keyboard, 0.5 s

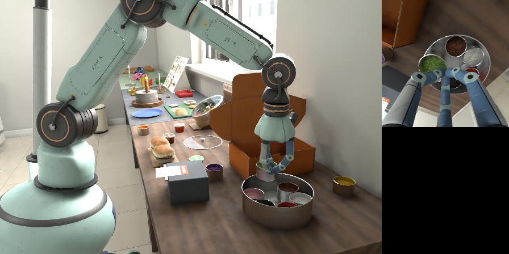R 193 340 682, -1 100 5, 24 5 -97, 0, tips 0 -8 146, 6 3 145, -5 3 146. Base. Camera 444, -2 30 95, 100 5 0

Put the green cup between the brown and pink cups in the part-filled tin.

> d1 f36 s1 z14
